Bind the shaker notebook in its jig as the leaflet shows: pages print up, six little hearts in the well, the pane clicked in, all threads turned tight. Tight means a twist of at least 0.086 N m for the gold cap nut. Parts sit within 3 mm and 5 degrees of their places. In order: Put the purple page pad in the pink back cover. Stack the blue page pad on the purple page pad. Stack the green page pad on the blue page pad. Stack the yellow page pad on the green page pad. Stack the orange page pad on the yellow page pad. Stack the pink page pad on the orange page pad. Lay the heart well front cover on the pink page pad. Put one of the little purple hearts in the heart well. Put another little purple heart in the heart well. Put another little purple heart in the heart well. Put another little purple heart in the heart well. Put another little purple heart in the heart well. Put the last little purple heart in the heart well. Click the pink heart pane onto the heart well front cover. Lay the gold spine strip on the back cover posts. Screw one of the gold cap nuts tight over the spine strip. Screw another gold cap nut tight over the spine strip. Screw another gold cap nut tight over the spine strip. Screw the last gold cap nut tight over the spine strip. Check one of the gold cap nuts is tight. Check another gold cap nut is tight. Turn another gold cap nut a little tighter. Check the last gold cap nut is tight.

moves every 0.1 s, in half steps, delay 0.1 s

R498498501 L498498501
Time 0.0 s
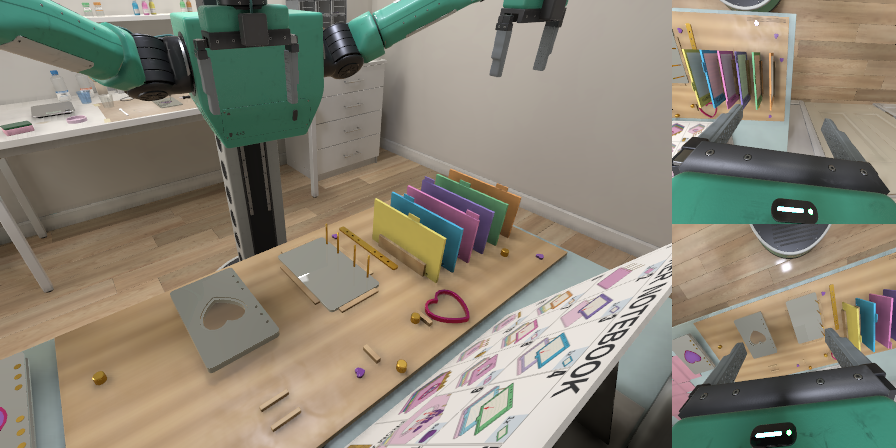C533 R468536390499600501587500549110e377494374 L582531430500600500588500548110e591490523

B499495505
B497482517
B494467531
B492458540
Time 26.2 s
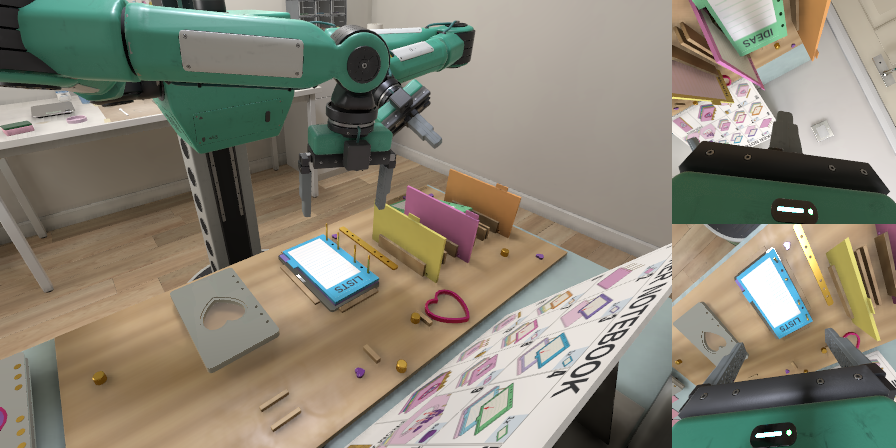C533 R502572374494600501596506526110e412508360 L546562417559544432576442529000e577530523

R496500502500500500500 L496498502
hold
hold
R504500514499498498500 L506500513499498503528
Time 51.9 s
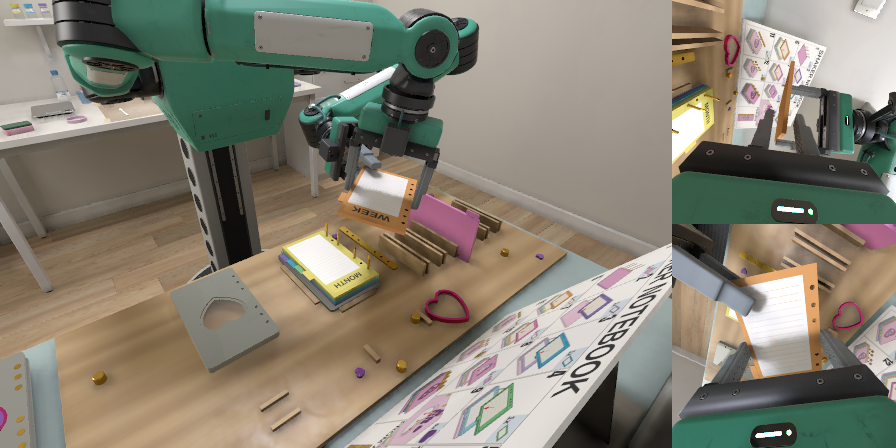C533 R516568376483599503595517473096e432505371 L513566390545512412517402495028e565525479

L490496516
L483494530499500503500
L480494547498496510500e502510504
R496498502500498500500 L482496557497490517500e503514503
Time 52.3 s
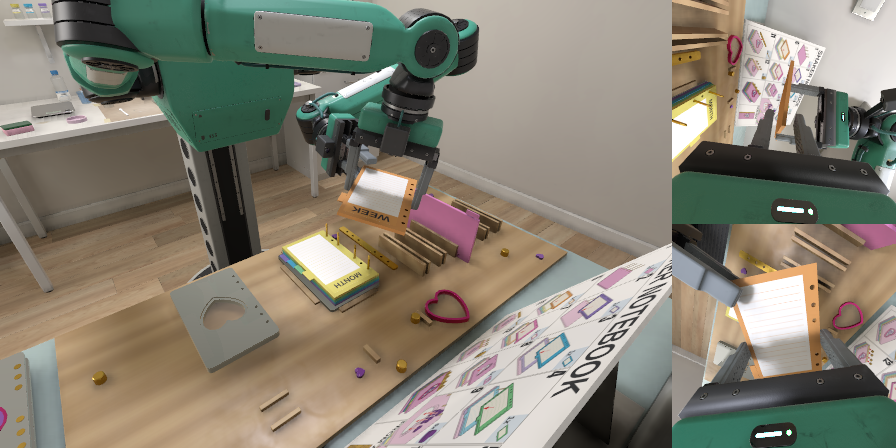C533 R516568376483599503595517473096e432505371 L511565394545513412519402495028e565526479

R491504504501490497500 L497502550495480531500e504534505
R481514507502480495500 L511508534491474546500e508548512
R466528507501464493500 L520512524489470553500
R454540510502446490500 L523512522491468557500
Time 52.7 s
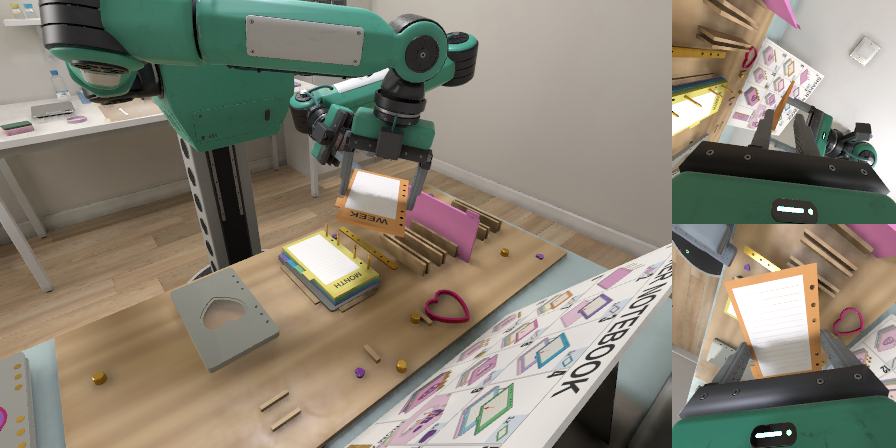C533 R514570377486599502598515484096e429505369 L511566404554523419545411505028e566533481

R448546511504438489500 L523512522491468557500
R445550514506436489500 L522514523488468556500e509548529
R445550514506436489500 L521514521488468556500e507542530
R449550513504440489500 L522514523488468556500e509546538
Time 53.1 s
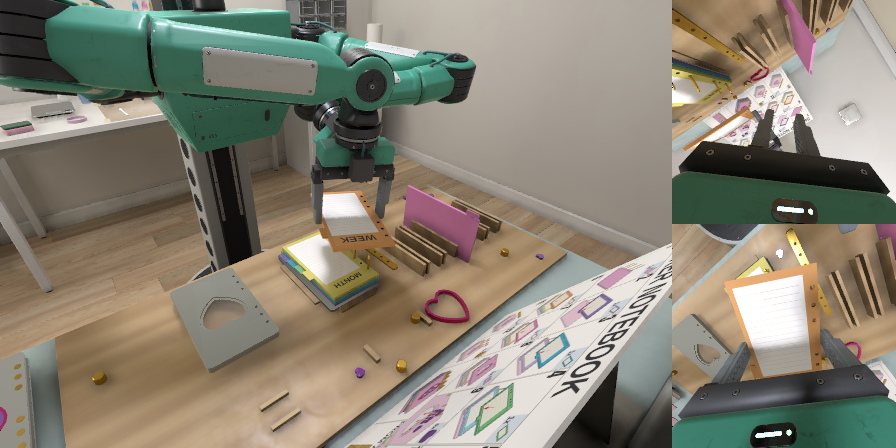C533 R502581379494600500595505532096e416510361 L516570408558542430575440526028e568544486

R461548511503454492500 L526518528489470553500e513544551
R472546511502468495500 L534522535489470553500e516540568
R485534507501484497500 L545530545489470553500e519538593
R495520503500496500500 L553536553491474548500e519530612
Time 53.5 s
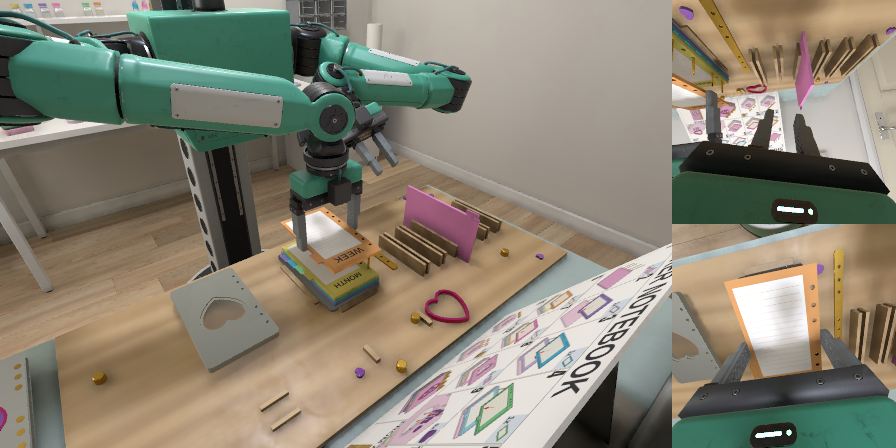C533 R494592381500600501580499560096e406517356 L523574415551562440584478549028e571554498

R499508503 L544530543494482534500e513516595
L529518529496488520500
L513508514498494510500
hold
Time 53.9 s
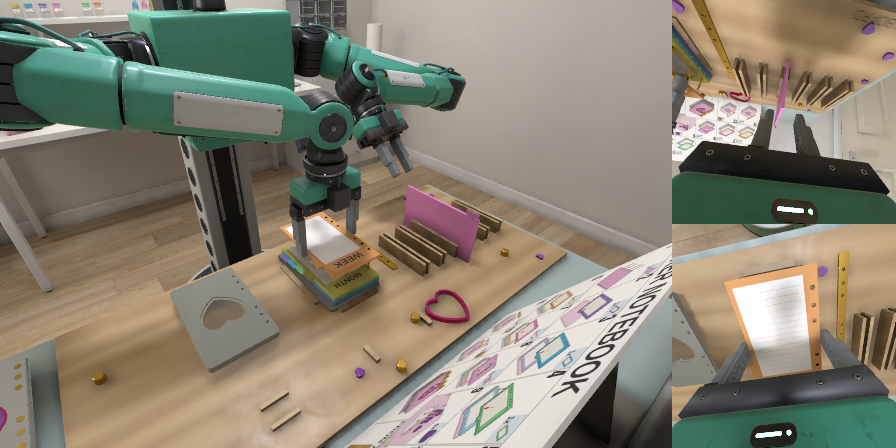C533 R494594382500600501580499560096e406518356 L532580423543570444580500561028e574558517

L498498501500500500500
hold
L497498499
R500500500 L499502494
R499504498 L501508488
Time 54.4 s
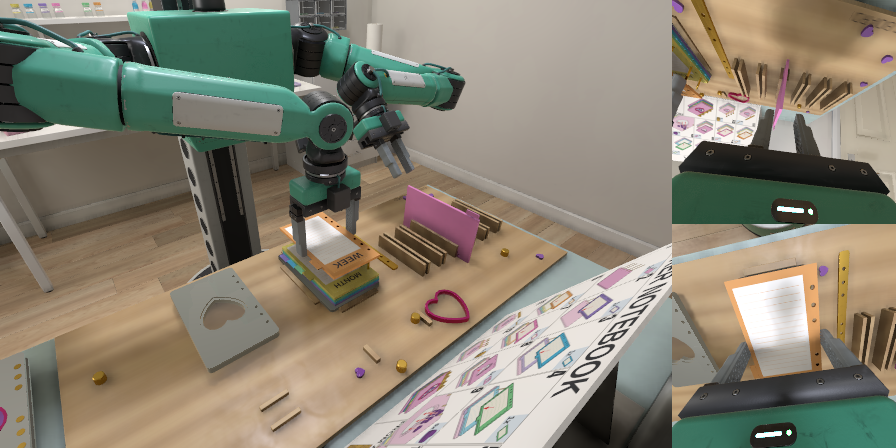C533 R494594382500600501580499560096e406518356 L532580423543571444579501561028e574558519

R497510499499498498500 L507518477
R498514501 L512528468
R498514501 L516534468
R498512501 L518532472
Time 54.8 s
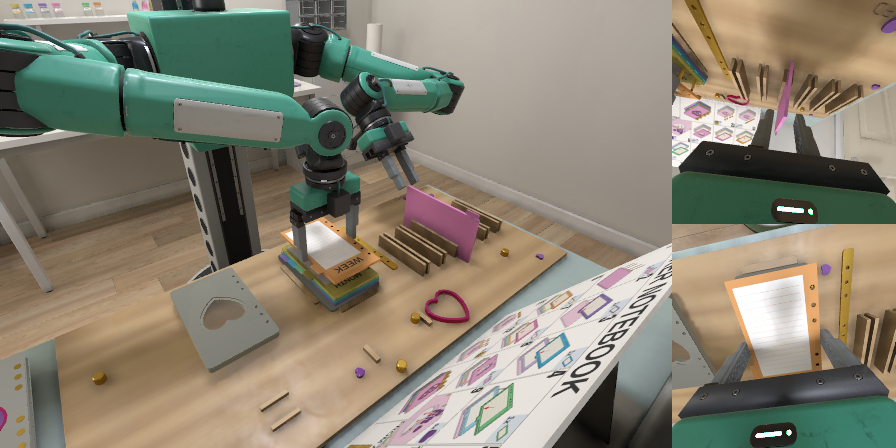C533 R495596381501600501579499561096e406519356 L535586417543571444579500561028e573560517

R498510501 L513522481
R498506501 L507514490
L503506497
hold
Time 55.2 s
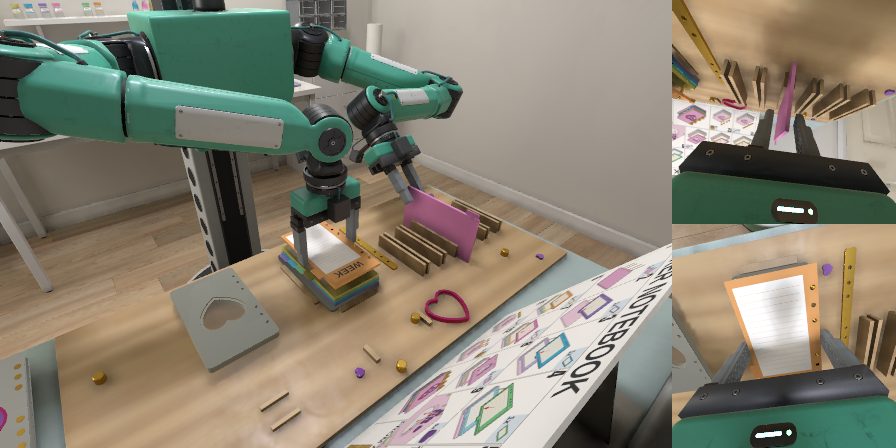C533 R495598381501600502579498561096e406521355 L537591413543571444579501561028e572563517

hold
hold
L497496499500498500472
hold
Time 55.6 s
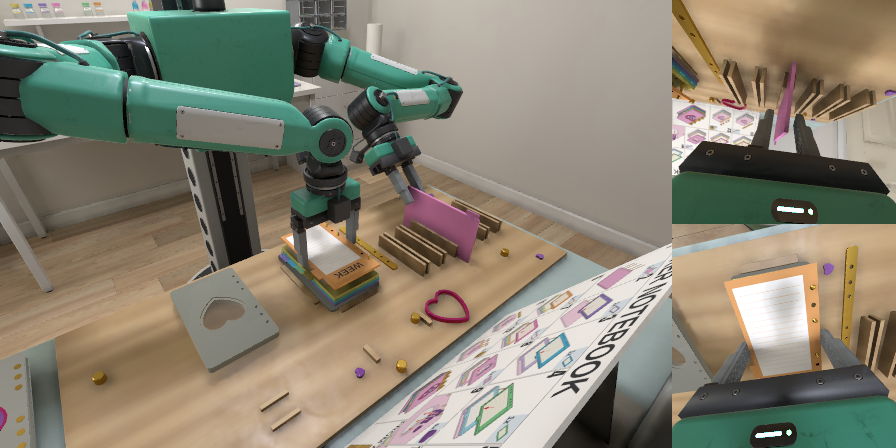C533 R495599381501600501579499561096e407521355 L538591413543571444579501561028e572563517

L498498501
hold
hold
hold
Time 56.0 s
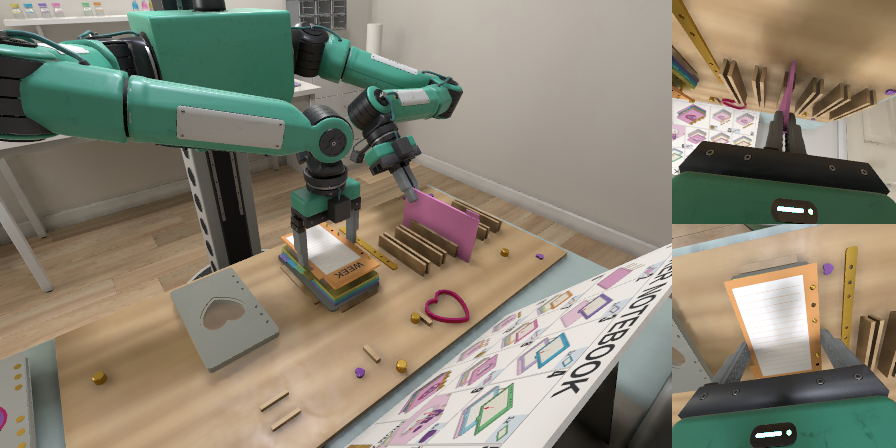C533 R495599381501600501579499561096e407521355 L538591413543571443580501560005e572563517

R498502501
R498508501
R496516502
R496518502
R498514501
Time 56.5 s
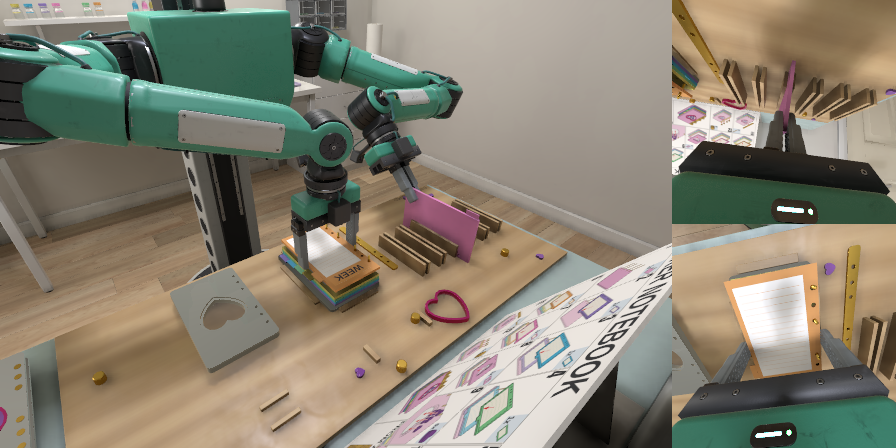C533 R495601381501600501579499561096e407522355 L538591413542571443580500560004e572563517

R498506501500500500514 L496496502
L496484502
R498496501 L496464502e503484488
R498482501 L497430499e506468480
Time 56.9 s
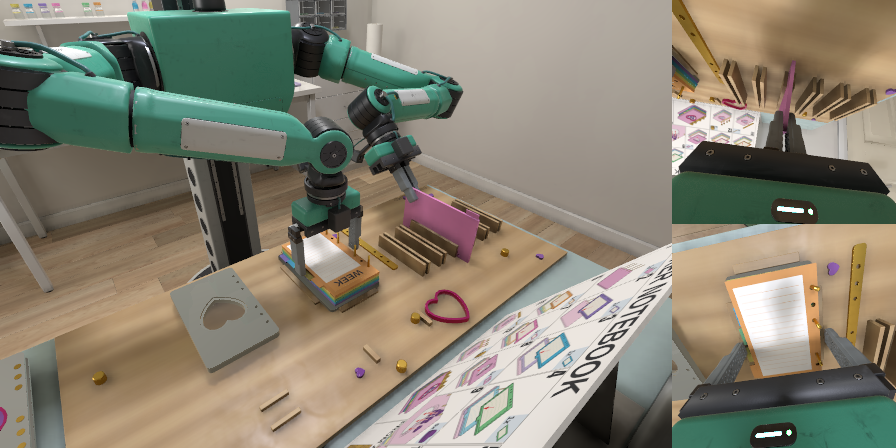C533 R495603381500600501579499561110e407523355 L538590413542571444580500560004e572563517

R497466499499502498500 L497406499e509458476
R500440496498508501500e500466504 L496398500497500495500e508454474
R507416490499516503500e506454508 L495406498501506488500e504456471
R518404481500530504500e515452513 L493432494505512478500e501462469
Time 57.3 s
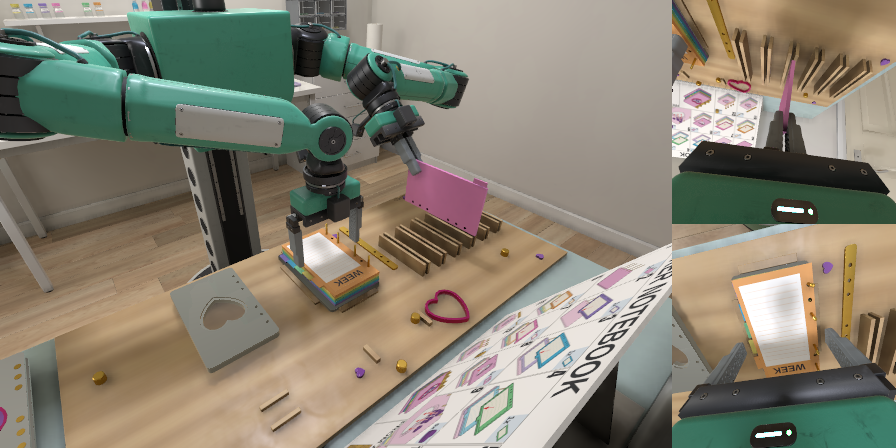C533 R495596381500600500581500559110e407519356 L537572413543570444580499560004e574554512

R523404469500542509500e526454519 L490460489506518464500e500472471
R528402461499552512500 L486482484508524455500e498478472
R532400459498556510500 L483494482509530447500
R534402460498558510500 L480498481510530445500
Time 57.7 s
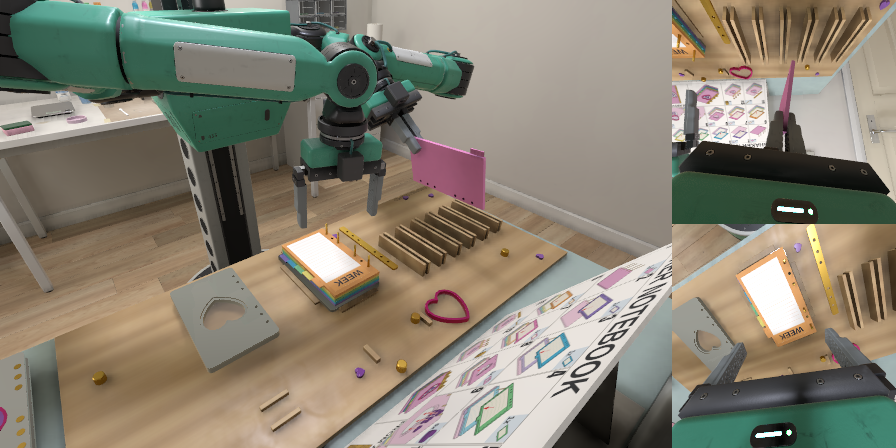C533 R500575374494600500595506532110e411508360 L536562410552561440584476549004e574547506

R531404462499558512500 L479498483511530447500
R529410462498554510500 L478496481511530447500
R528416465497548508500 L478496481511530447500e497480484
R518440476499534507500 L478498481509530447500e497478488
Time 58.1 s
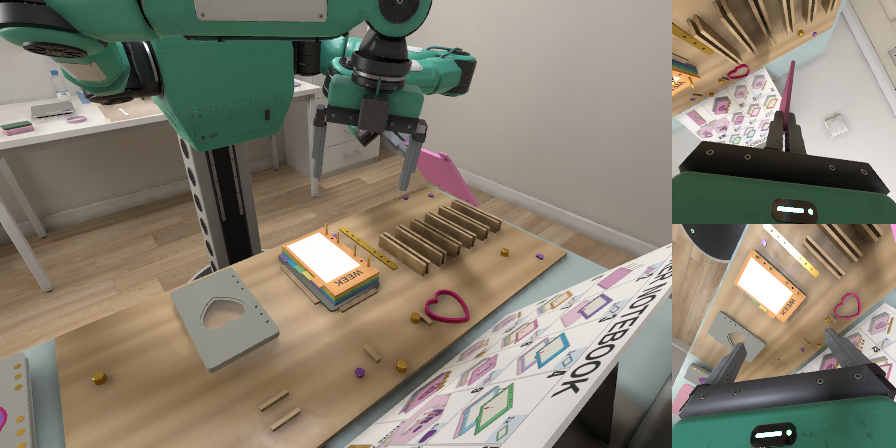C533 R508554365486599503598514488110e421499367 L532562406558542431575439526004e573543501

R509462487497522503500 L476498480509530447500e497478488
R504482494498510501500 L466500474509530447500e494476478
L458504467510526449500
L446510455508524455500
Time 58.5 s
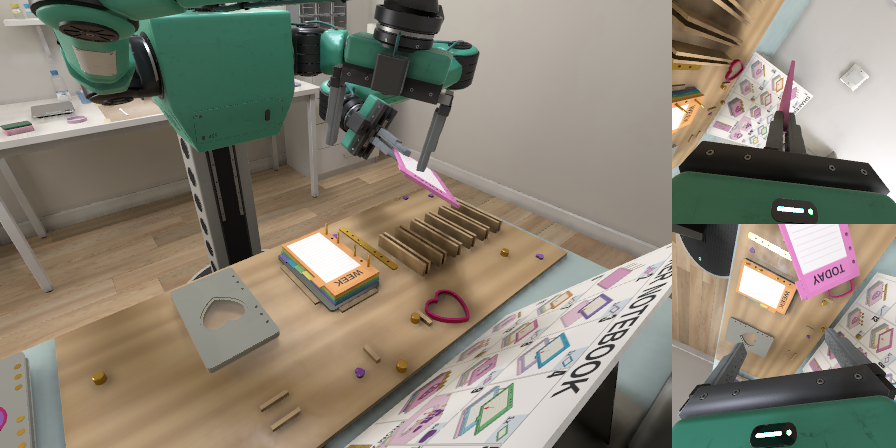C533 R512544361483598505594517470110e428496372 L526563401554524419547412506004e573538498

L436512448507522464500
L446510459505516473500e476494443
L464506475503508483500e484492461
L482504491501504493500
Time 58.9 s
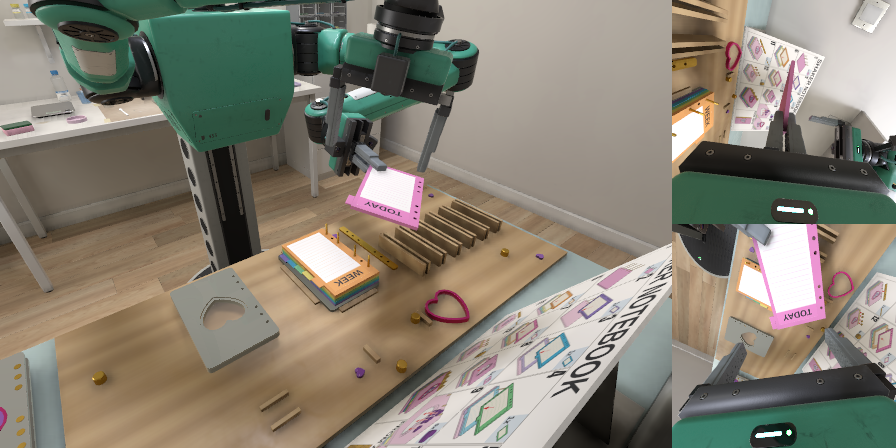C533 R512544361484598505594517470110e428496372 L516565392547514413522403496004e568536485

L495500498
hold
hold
R502508510
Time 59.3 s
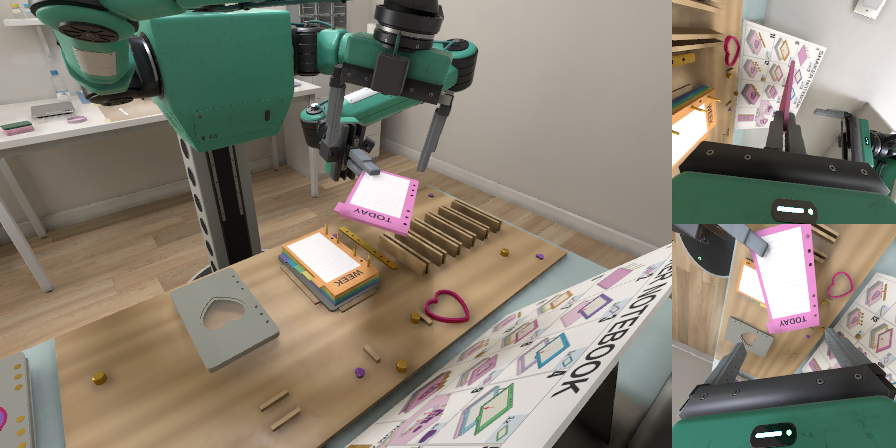C533 R512544361484599505594517470110e427496372 L513566390545512412517402495004e567536483

R507520521
R515538537498498501500
R522554552496496502500
R523564555e527520510
